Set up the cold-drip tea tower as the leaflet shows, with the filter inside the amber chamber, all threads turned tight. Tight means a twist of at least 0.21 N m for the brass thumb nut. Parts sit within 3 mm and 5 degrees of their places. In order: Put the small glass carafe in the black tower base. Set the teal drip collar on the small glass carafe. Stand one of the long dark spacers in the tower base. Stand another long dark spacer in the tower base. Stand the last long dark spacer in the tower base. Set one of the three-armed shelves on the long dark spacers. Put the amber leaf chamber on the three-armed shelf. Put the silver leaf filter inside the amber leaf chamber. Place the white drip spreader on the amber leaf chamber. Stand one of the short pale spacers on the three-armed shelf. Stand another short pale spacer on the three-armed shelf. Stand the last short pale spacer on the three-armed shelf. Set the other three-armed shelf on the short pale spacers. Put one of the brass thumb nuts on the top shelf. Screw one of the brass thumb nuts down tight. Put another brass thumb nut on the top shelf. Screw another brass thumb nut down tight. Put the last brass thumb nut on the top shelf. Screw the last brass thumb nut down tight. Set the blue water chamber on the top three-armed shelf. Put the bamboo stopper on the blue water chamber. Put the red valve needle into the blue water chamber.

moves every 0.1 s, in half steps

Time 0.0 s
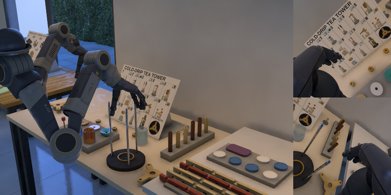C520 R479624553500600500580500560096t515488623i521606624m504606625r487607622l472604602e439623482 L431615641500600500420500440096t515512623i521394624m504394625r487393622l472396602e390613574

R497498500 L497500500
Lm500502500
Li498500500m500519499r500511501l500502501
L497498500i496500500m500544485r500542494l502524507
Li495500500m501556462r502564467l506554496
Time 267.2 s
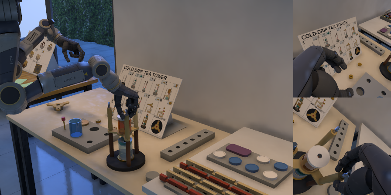C520 R479632563501600493579503561016t515530624i524561625m506562625r490543556l478542551e391597515 L407608679522574437406500466040t515481625i523426626m506426625r490460566l479461559e336609646

R503426482503506500500m500505501r500499504l501498505e525474471 L444564548521472508500
R507412473504508501500t500497500i500504501r500498507l500499504 L446562545520472510500
R511408461504510501500r500499504l500499503 L447560543519470511500
R514412449504510501500r499501503l500500502 L450558543519470511500
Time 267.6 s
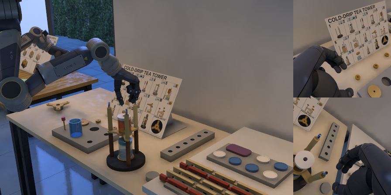C520 R480615557501600496582502557026t515526624i524567625m507567626r490541562l478540555e397591508 L396623689528584454415500447040t515481625i523426626m506426625r490460566l479461559e321604638

R517416441506510502500r500500502 L450560543518472513500
R517422438506510502500r500500502l500500502 L450558543518472513500
R514432446504510501500e516460467 L451558541517470514500
R511446457t500501500r500500502l500500502 L453558542516470516500
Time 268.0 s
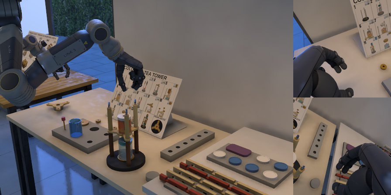C520 R484598545500600500586501551026t515526624i524567626m507567626r490541564l478540557e401583501 L385636699527592472429500429040t515481625i523426626m506426625r490460566l479461559e313599631

R506468475500504500500 L451560544516472516500
R500488493r500499501l501500501 L450560546514472518500
Rr500499501 L449562547513470519500
Rl501499501 L451564548513470519500
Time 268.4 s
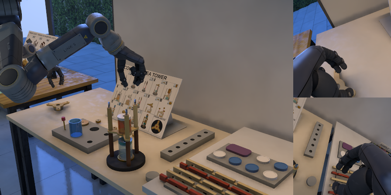C520 R485594541499600500587501549025t515527624i524567626m507567626r490541566l479540559e403580499 L375650710519597487446500416040t515481625i523426626m506426625r490460566l479461559e313598627

L448566549512472518500
L447568550510472520500
L447568550509474519500
L452568547507478517500
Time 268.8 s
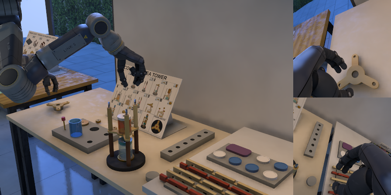C520 R485594541499600500587501549025t515527624i524567626m507567626r490540566l479539560e403580500 L363665721507600497465500406040t515481625i523426626m506426625r490460566l479461559e320601628

L462562537505484513500
L474550526503488507500
L486530512
L495510504502498501500
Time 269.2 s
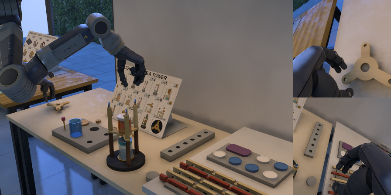C520 R485594541499600500587501549025t515527624i524567626m507567626r490540566l479539560e403580500 L357675727501600500473500404040t515481625i523426626m506426625r490460566l479461559e326604631

hold
hold
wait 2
L497500500
R496500502
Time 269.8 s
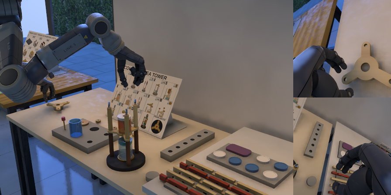C520 R485594541499600500587501549025t515527624i524567626m507567626r490540566l479539560e403580500 L357675727500600500474500404040t515481625i523426626m506426625r490460566l479461559e326604631

hold
hold
hold
L502514511
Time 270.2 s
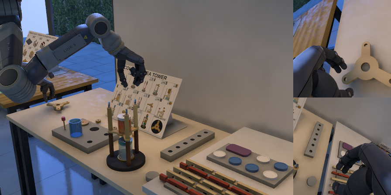C520 R485594541499600500587501549025t515527624i524567626m507567626r490540566l479539560e402580500 L357676727500600500474500404040t515481625i523426626m506426625r490460566l479461559e326604631

L506528519
L508534520
L502536514
L501530506
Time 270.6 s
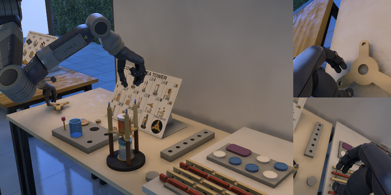C520 R485594542499600500587501549025t515527624i524567626m507567626r490540566l479539560e402580500 L359683731500600500474500404040t515481625i523426626m506426625r490460566l479461559e329606635

R497498500 L499522502
L497512500
hold
L497500500
hold
R497498500 Lt500494500i500505500m500504500
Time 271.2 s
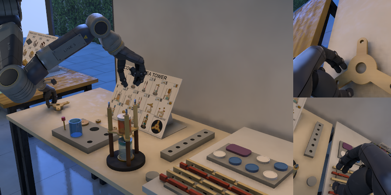C520 R485594542499600500587501549025t515527624i524567626m507567626r490540566l479539560e402580500 L358686731500600500474500404040t515481625i523426626m506426625r490460566l479461559e330606636

Lt500493500m500505500
Li500505500m500505500
Lt500495500i500506500m500505500
Lt500495500i500505500m500505500
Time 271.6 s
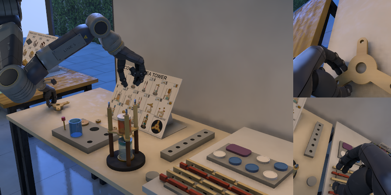C520 R485594542499600500587501549025t515527624i524567626m507567626r490540566l479539560e402580500 L358686731500600500474500404026t515473625i523433626m506432625r490460566l479461559e330606636

Lt500495500i500506500m500505500
Lt499495500i500506500m500505500
Lt500499500i500502500m500501500
Lt501489496i499506498m500504498r500500499l500499499
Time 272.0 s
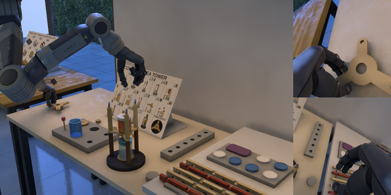C520 R485594542499600500587501549025t515527624i524567626m507567626r490540566l479539560e402580500 L358686731500600501474501404022t515472625i524436626m506435626r490460566l479461559e330606636

Lt502478492i498510496m499509496r500500497l500499498
Lt503470488i498514495m499513494l501500497
Lt503472489r500500497l501499497
Li498515495r500500497
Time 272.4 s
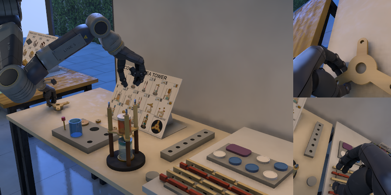C520 R485594542499600500587501549025t515527624i524567626m507567626r490540566l479539560e402580500 L358686731500600500474500404019t515469624i523436625m506436625r490460563l479460556e330606636

Lr500500497l500500498
Lr500500497l500500498
hold
L499496502r500499497l500499498
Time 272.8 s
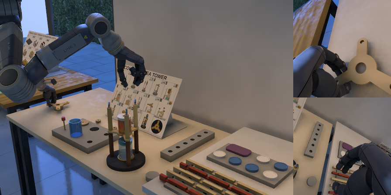C520 R485594542499600500587501549025t515527624i524567626m507567626r490540566l479539560e402580500 L358686731500600500474500404018t515469624i523436625m506436625r490460560l479460554e330606636

L499490502
L497486500
L498484499r499499498l500499498
L498482499
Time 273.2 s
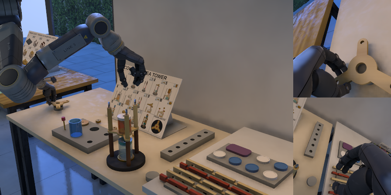C520 R485594542499600500587501549025t515527624i524567626m507567626r490540566l479539560e402580500 L359682731500600501474501404018t515469624i523436625m506436625r490459557l478459552e330606635

L498484499
L499490502r500498499
hold
hold
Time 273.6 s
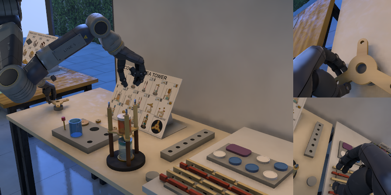C520 R485594542499600500587501549025t515527624i524567626m507567626r490540566l479539560e402580500 L358681731500600500474500404018t515469624i523436625m506436625r490457556l478458551e329606635

L498500499
L501498496500502500500
L515488479500508500500
L533478460500512500500
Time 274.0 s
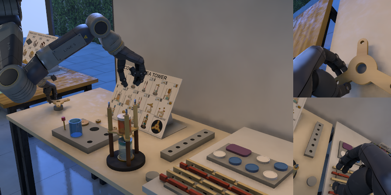C520 R485594542499600500587501549025t515527624i524567626m507567626r490540566l479539560e402580500 L361679728500600501470500405018t515469624i523436625m506436625r490457556l478458551e328605634

L547470440498518499500
L558464429498524499500
L563462422500526500500
L563462422500528500500
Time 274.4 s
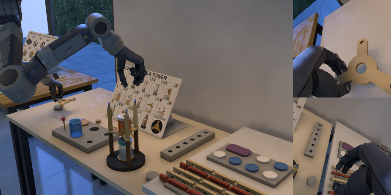C520 R485594541499600500587501549025t515527624i524567626m507567626r490540566l479539560e402580500 L374671712500600501454500411018t515469624i523436625m506436625r490457556l478458551e320601627

L565462423498530499500
L565462423498530499500
L563462422498530499500
L565462423498532499500
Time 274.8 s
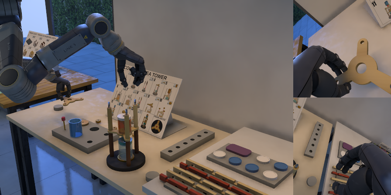C520 R485594541499600500587501549025t515527624i524567626m507567626r490540566l479539560e403580500 L389663695500600500435500424018t515469624i523436625m506436625r490457556l478458551e314597625

L565462423498534499500
L562462424500534500500
L562462424500534500500
L565460423498536499500
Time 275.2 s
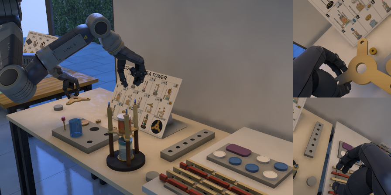C520 R485594541499600500587501549025t515527624i524567626m507567626r490540566l479539560e402580500 L403654678500600501417500444018t515469624i523436625m506436625r490457556l478458551e311597628

L565460423498536499500
L563462425498536499500
L563460425498536499500
L563460422498536499500
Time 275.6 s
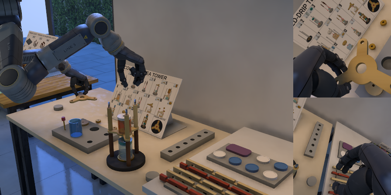C520 R485594541499600500587501549025t515527624i524567626m507567626r490540566l479539560e402580500 L418646661500600500405500468018t515469624i523436625m506436625r490457556l478458551e315602637

L562462424500536500500
L563462425500536500500
L565460423498536499500
L563460422497536500500
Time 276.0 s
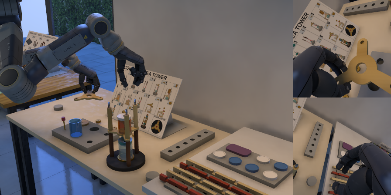C520 R485594541499600500587501549025t515527624i524567626m507567626r490540566l479539560e402580500 L432637643500600500400500495018t515469624i523436625m506436625r490457556l478458551e329608649

L562460424497536500500
L563460425498536499500
L563460425498534499500
L563460422498534499500
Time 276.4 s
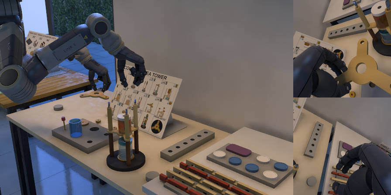C520 R485594541499600500587501549025t515527624i524567626m507567626r490540566l479539560e402580500 L447629627500600500402499522018t515469624i523436625m506436625r490457556l478458551e352609659

L563458422498534499500
L563458425498532499500
L563460425498532499500
L563460425498532499500
